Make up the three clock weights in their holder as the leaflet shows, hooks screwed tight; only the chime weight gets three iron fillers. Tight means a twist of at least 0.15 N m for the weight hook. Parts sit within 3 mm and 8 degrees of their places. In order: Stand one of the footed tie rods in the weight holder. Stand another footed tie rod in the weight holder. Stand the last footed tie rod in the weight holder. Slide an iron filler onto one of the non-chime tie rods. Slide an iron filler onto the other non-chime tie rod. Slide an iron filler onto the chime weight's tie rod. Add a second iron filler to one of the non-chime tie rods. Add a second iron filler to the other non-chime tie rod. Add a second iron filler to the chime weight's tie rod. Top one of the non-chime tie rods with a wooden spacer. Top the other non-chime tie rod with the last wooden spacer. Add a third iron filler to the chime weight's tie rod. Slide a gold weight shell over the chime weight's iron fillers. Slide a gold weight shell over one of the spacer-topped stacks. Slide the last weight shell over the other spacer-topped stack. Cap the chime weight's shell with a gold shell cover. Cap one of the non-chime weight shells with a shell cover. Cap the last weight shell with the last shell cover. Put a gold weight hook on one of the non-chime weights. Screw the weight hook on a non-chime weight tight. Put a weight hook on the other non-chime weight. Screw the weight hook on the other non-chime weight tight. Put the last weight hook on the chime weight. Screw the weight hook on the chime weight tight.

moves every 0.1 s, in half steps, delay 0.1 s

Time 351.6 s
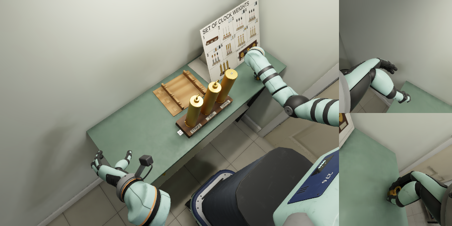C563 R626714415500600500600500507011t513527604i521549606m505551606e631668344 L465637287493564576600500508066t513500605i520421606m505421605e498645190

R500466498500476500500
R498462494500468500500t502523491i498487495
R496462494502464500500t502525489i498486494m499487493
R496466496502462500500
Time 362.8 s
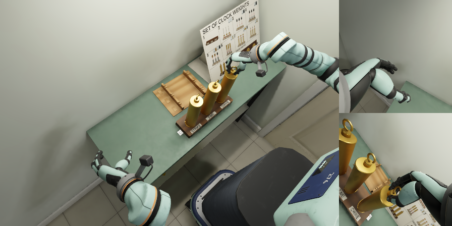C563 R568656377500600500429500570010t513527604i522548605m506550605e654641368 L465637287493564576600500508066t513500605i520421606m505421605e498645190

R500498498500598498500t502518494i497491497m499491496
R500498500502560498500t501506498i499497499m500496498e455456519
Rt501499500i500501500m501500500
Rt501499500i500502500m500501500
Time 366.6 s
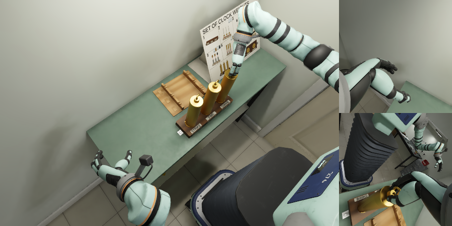C563 R568656377500600500467500406011t513526605i520550605m505551605e637631373 L465637287493564576600500508066t513500605i520421606m505421605e498645190

Rt501519493i498493497m500492496
Rt502522491i498491496m500491495
R502494496500502500500t502524490i498490496m499489495
R502494496500530500500
R502496498500566500500e541536488
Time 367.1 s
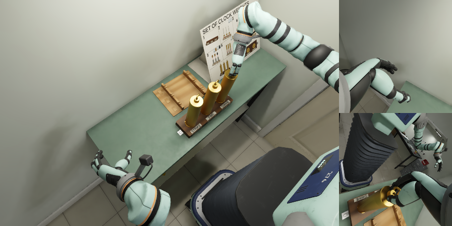C563 R568656377500600500457500410011t513527604i520550605m504551605e639632373 L465637287493564576600500508066t513500605i520421606m505421605e498645190

R502496498500586500500t502521492i498492497m500490495
R502494498500594500500t503523491i498491497m501489495
R502494498502594500500t503523490i498490496m501489494e555528483
R502494496502592500500
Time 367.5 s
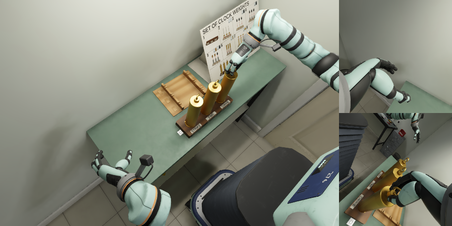C563 R568656377501600500413501450011t512527604i521550605m505551605e648638370 L465637287493564576600500508066t513500605i520421606m505421605e498645190

R500496496500592502500i497490496e539512490
R502494496500594502500
R502494496500594500500e512496501
R500494498500592500500
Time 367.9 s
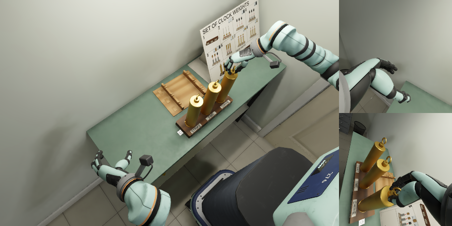C563 R568656377501600500404501528011t510528604i520550605m506552605e658641368 L465637287493564576600500508066t513500605i520421606m505421605e498645190

R500494498500592500500t506522491m499487494e475486511
R502494498500594500500
R502494498500594500500
R502494498502592500500t504520492i498490496
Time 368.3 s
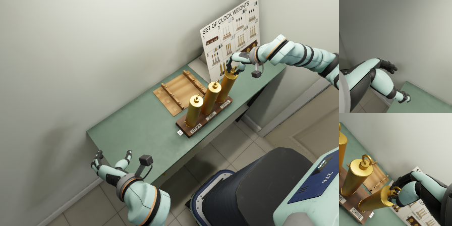C563 R568656377500600499446501584011t512528604i520550605m505552605e650636371 L465637287493564576600500508066t513500605i520421606m505421605e498645190

R502494498502564500500t501509497i499495498m500494498e451472513
Rt499500500i500499500m500501500
R502494498500476498500t499499500i500501500
R504496498500432498500t500499500i500502500m500502500
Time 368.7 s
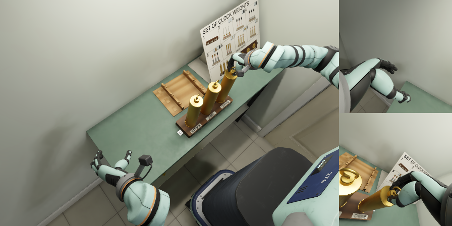C563 R567656377500600500463500593014t511526604i521552605m505554605e646634372 L465637287493564576600500508066t513500605i520421606m505421605e498645190

R504498498500410500500t500498500i500502500m500502500
R504498500500404502500t500496500i500503500m500503500
R502498500500404500500t501494500i499506500m500506499e539520484
R502498500500406500500m500504500
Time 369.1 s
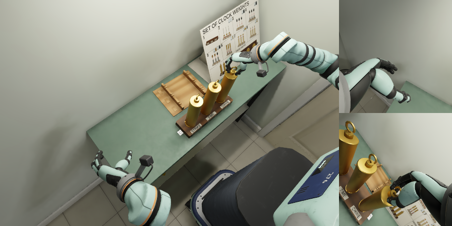C563 R568656377501600500416501554020t511524604i521555605m505557606e655639369 L465637287493564577600500508066t513500605i520421606m505421605e498645190

R502498500500406502500i500503500m500501500e504508496
R502498500500404502500i500501500
R502498500500404500500e468496506
R502496500500406500500t501501500i500499500m500499500
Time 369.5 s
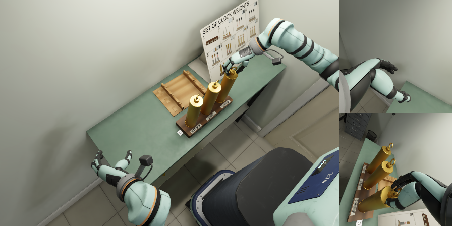C563 R568656377500600500403500475027t512520604i520559605m505559605e654640369 L465637287493564576600500508066t513500605i520421606m505421605e498645190

R500496498500406500500t500505500i500495500m500495500
R502496498500406500500e437474516
R502496498500406500500t500504500i500495500m500495500
R500498500500406500500t500499500i500495500m500495500
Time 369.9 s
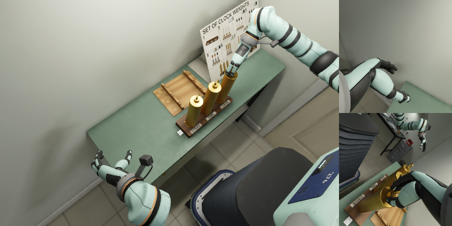C563 R568656377500600500437499422019t513523604i520555605m505555605e645637371 L465637287493564576600500508066t513500605i520421606m505421605e498645190

R500496500502434498500i500495500m500495500
R502496498502474498500i500495500m500495500
Rt500501500i500499500m500498500
Rt501511497i499495498m500496497
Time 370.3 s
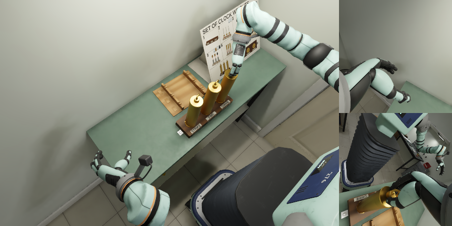C563 R568656377500600500472500404016t512522604i520550606m505550606e636630373 L465637287493564576600500508066t513500605i520421606m505421605e498645190

Rt502520494i498492497m500492496
R502498500500500500500t503524491i498489495m500489494
R502496498500512500500
R502496498500548500500t502518494i498491497m499490496
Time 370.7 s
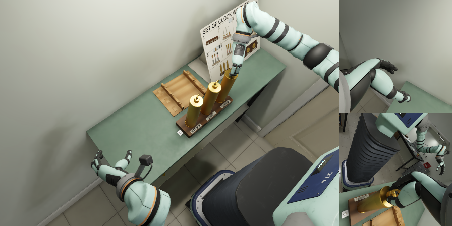C563 R568656377500600500468500405011t513525604i520548605m506550605e637631373 L465637287493564576600500508066t513500605i520421606m505421605e498645190

R504496498500580500500t502515496i498493498m499492497e551540489
R504496498502590500500t502517495
R504496498502592500500t503519494i498491497m500490496
R504496498500594500500t504521492i498490496m499489495e555524483
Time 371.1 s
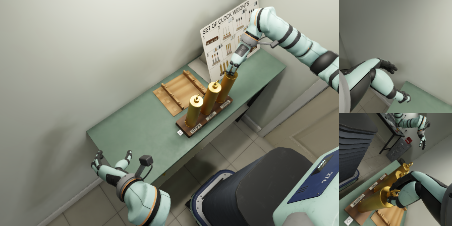C563 R568656377501600500417501445012t512525604i520549605m505550605e649638371 L465637287493564576600500508066t513500605i520421606m505421605e498645190

R504496498500594502500t504523491i498489495m499488493
R504496498500594502500e539510490
R504496498500592500500
R502496498500592500500e508494502
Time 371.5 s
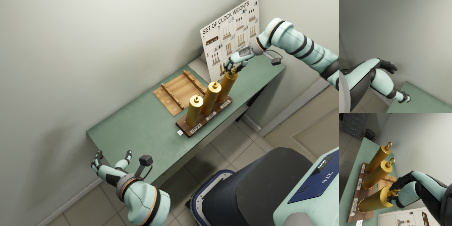C563 R568656377501600500401501513011t512526604i520548605m505550605e658640368 L465637287493564576600500508066t513500605i520421606m505421605e498645190

R502496498500594500500
R502496496500594500500e473486511
R504496496502592500500
R504496498502594498500
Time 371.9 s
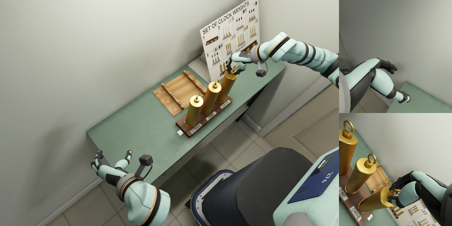C563 R568656377500600500434500575011t512526604i520549605m505550605e653637370 L465637287493564576600500508066t513500605i520421606m505421605e498645190

R502494498500582498500t503514495i499493497m500491496
R500494498502544500500t500503499i500498499m500498499
R502496498502500500500t500499500i500501500m500501500
R504496496500454498500t500499500i499501500m500501500
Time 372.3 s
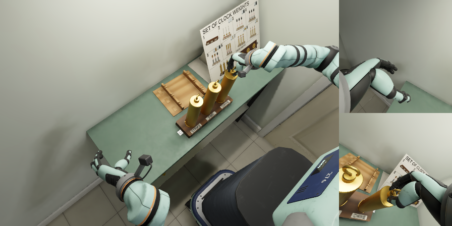C563 R567656377499600500465499594013t512525604i521550605m505551605e646633373 L465637287493564576600500508066t513500605i520421606m505421605e498645190

R504496496498420498500t500498500i499501500m500502500e547534483
R504498498500408500500t500497500i499501500m500502500
R502498500500406500500t500494500i500506499m500506499
R502498500500406500500t501496500i500507499m500506499e525514489
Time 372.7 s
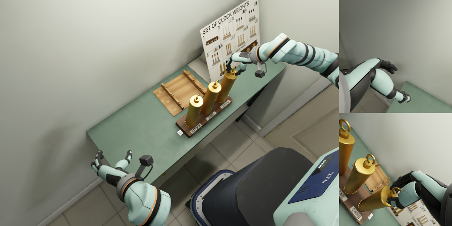C563 R568656377501600500419501559019t512523604i520554606m505555606e655638370 L465637287493564576600500508066t513500605i520421606m505421605e498645190

R502498500500406502500
R502498500500406502500i500503500m500501500e492506500
R502496500500408500500i500500501
R500496500500408500500e461494508
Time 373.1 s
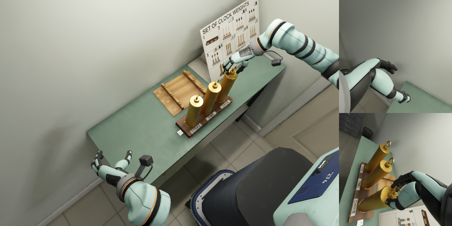C563 R568656377500600500400500490028t512520604i520560605m505560605e657640369 L465637287493564576600500508066t513500605i520421606m505421605e498645190

R500498498500408500500t500503501i500498501m501498501
R502498498500408500500t500504501i500495500m501496501
R502496498500406500500t500504500i500494499m500496500
R502496498500406500500t500505500i500494500m500494500e429466512
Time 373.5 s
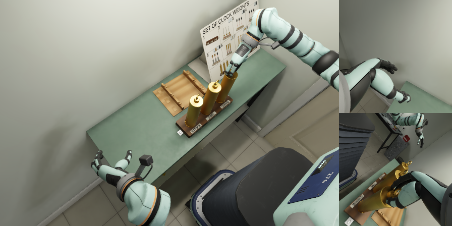C563 R568656377500600500431500427022t513522605i520556606m506557606e648636371 L465637287493564576600500508066t513500605i520421606m505421605e498645190

R502496500500420500500t500501500i500495500m500494500
R500496498502456500500i500495500m500495500
Ri500494500m500494500
Rt500508498i499497499m500497499
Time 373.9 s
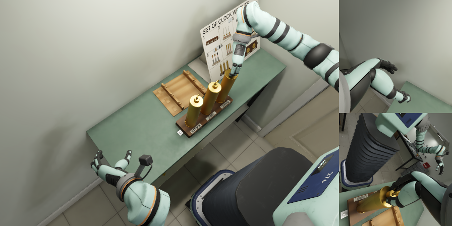C563 R568656377499600500472500404016t513522605i520550606m506551606e636630373 L465637287493564576600500508066t513500605i520421606m505421605e498645190

R504498500500500498500t501519495i499495498m499494497
Rt502527490i498492496m499491494
Ri498491496m499489494
R502496498500512500500t501517494i499494497m500492496
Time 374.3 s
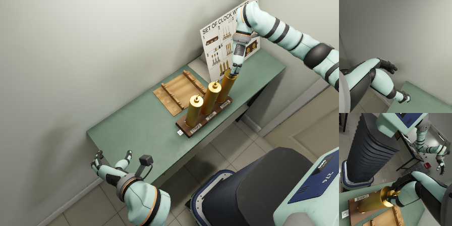C563 R568656377500600500472500404011t513526604i520549605m505551605e636630373 L465637287493564576600500508066t513500605i520421606m505421605e498645190

R502496496500548500500
R502496496502580500500i498493497
R502496498502592500500t501519493i498493498m500491496e561538485
R502496498500594500500t502521491i498492497m499490495
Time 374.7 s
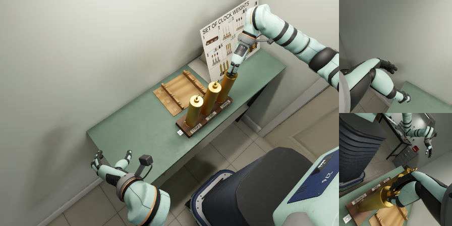C563 R568656377501600500434501425011t512526604i520549604m505551605e643634372 L465637287493564576600500508066t513500605i520421606m505421605e498645190

R502496498500594502500t503523491i498490497m499489495
R502496498500594502500e549516487
R502496498500592502500t504522491i498490496m500488494
R502496498500592500500e524500497
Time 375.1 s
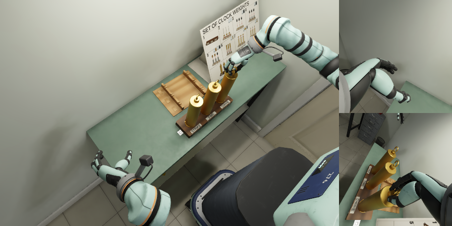C563 R568656377501600500401501487011t511527604i520549605m505551605e655639369 L465637287493564576600500508066t513500605i520421606m505421605e498645190

R502496498500594500500
R502496498500594500500e490490507
R502494498500594500500
R502494498502594500500
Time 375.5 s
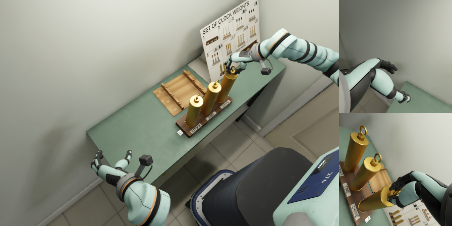C563 R568656377501600499417501555011t512527604i520549605m506552605e658638369 L465637287493564576600500508066t513500605i520421606m505421605e498645190

R502496496502594500500e441478515
R502494498502582500500t503514495i498493497m499491496
R502494498502546500500t501503499i500498499m500498499
R504496498500502500500t500499500i500501500m500501500
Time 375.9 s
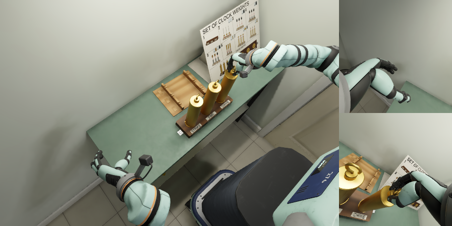C563 R568656377500600500465500594011t512527604i520549605m506552605e647633373 L465637287493564576600500508066t513500605i520421606m505421605e498645190

R504496498498454498500t500499500i500501500m500501500
R504496498500420498500t500498500i500501500m500501500
R504496498500408500500t500498500i500502500m500502500
R504498500500406502500t500494500i500507500m500505500e543522484
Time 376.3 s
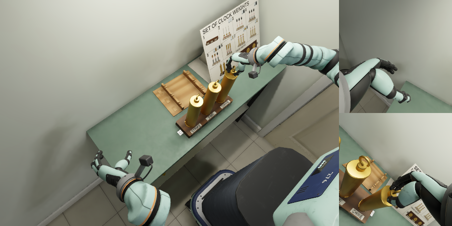C563 R568656377501600499425501566017t512525604i521553605m506555606e655636371 L465637287493564577600500508066t513500605i520421606m505421605e498645190

R502498500500406502500i500507499m500506499
R502498500500406502500t501496500i499506500m500503499e510512493
R502498500500406502500i499502500
R500498500500408500500m500499500e474502503
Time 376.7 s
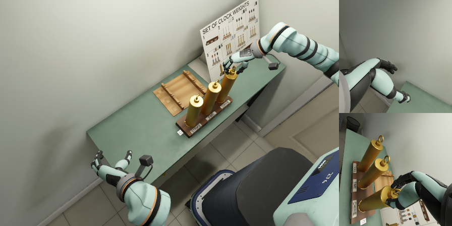C563 R568656377501600500400501509028t512520604i521560605m506560605e659638369 L465637287493564576600500508066t513500605i520421606m505421605e498645190

R500496500500408500500
R502496498500406500500t500503500i500497500m500497500
R502498498500408500500t500504500i500496500m500496500e441482513
R500496498500408500500i500496500m500496500
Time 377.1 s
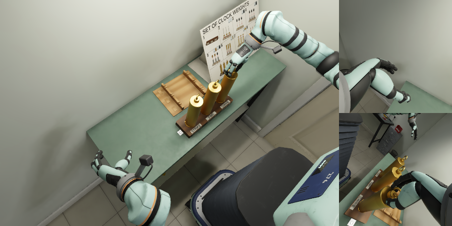C563 R568656377500600500425500434023t513521604i520557605m506557605e648636371 L465637287493564576600500508066t513500605i520421606m505421605e498645190

R500496498500406500500t500503500i500496500m500496500
R502496500500420500500t500498500i500496500m500496500
R502496500502456498500i500496500m500496500
R502496498502486498500i500496500m500496500
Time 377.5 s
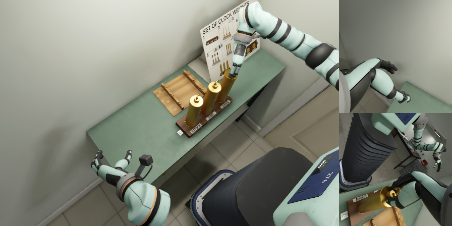C563 R568656377500600499471499404018t513521604i520552605m506552605e637629374 L465637287493564576600500508066t513500605i520421606m505421605e498645190

Ri500496500m500496500
Ri500496500m500495500
Ri500495500m499500500
Rt500501500i500499500m499499499
R504500500500502500500t501510498i499496498m499495497
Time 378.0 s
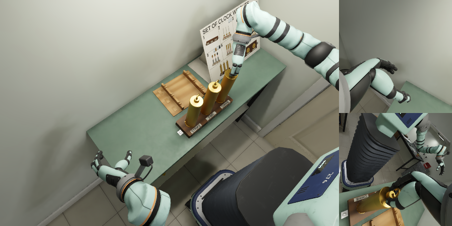C563 R568656377500600500472500404016t513521604i520549606m506550606e636629374 L465637287493564577600500508066t513500605i520421606m505421605e498645190

R504500500500530500500t502517495i498493496m500491496
R502498500500568500500t501513497i498494498m500493498e544534493
R504496500500586500500t502514496i498493497m500493497
R504496500500592500500t502516495i498492497m499491496
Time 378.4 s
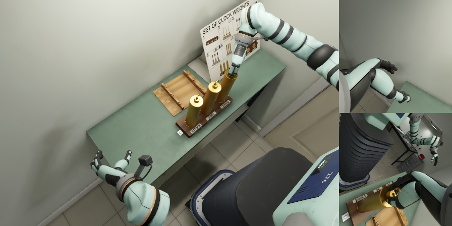C563 R567656377500600500448500414012t512524604i520548605m506549605e641632373 L465637287493564576600500508066t513500605i520421606m505421605e498645190

R504498498500594500500t503518494i498491496m499490495e559526483
R504498498500594502500t503520493i498490496m499488494
R504496498502594502500e547512489
R504496498500594500500i498490496
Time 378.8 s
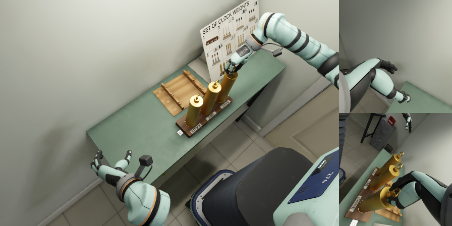C563 R568656377501600500402501478012t512524604i520548605m505549605e657638369 L465637287493564577600500508066t513500605i520421606m505421605e498645190

R504496498500594502500e518496499
R502496498500592502500
R502498496500592500500e481488509
R502496496500594500500
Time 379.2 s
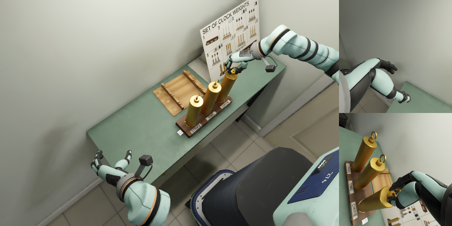C563 R568656377501600499412501547012t512525604i520548605m505549605e657636370 L465637287493564576600500508066t513500605i520421606m505421605e498645190

R502496498500594500500
R502496498500592500500t503518494i498491496m500489494
R502496496502564500500t501508498i499496499m500495498e449484509
Rt499500500i500501500m499500500
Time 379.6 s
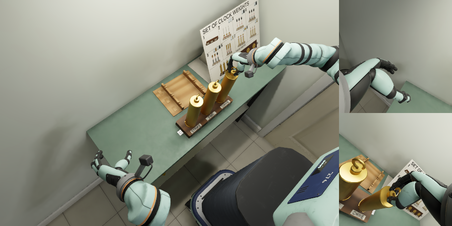C563 R568656377500600499461501592012t512524604i520548605m505549605e647631373 L465637287493564576600500508066t513500605i520421606m505421605e498645190

R502496496500478500500t500499500m499501500
R504498496500434500500t500498500i500501500m500501500
R504498496500412500500t500497500i500501500m500501500
R504498498500406500500t500496500i500502499m500503499
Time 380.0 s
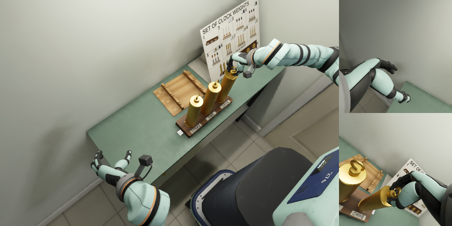C563 R568656377500600500438501578016t512523604i520552606m505552606e654635371 L465637287493564576600500508066t513500605i520421606m505421605e498645190

R502498498500406500500t501496500i500507499m500508499
R500498498500406502500t501498501i499507499m501508499e519514491
R500496500500406502500
R502496500500408502500i500502500m501501500e484506501
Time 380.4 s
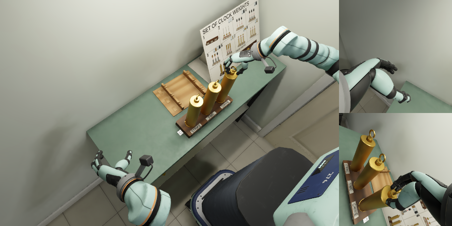C563 R568656377501600500404501526027t512519604i520558605m505559605e659637370 L465637287493564576600500508066t513500605i520421606m505421605e498645190

R502496500498408500500m500499500
R500498500500408500500t500502500i500501501m500500501
R500498498500408502500t500506500i500497501m500496501e443488509
R502496498500406500500i500496500m500495500
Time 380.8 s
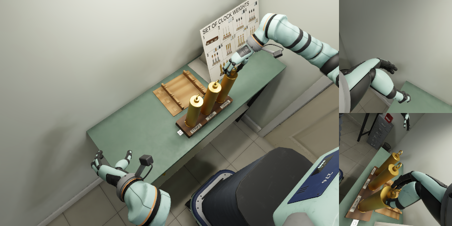C563 R568656377500600500410500457028t512520605i520560605m505560605e653636371 L465637287493564576600500508066t513500605i520421606m505421605e498645190

R502496498500408500500t500505500i500494500m500494500
R502498498500410498500t500499500i500494500m500494500
R500496498502436498500t500499500i500495500m500495500
R500496500502474500500i500494500m500494500
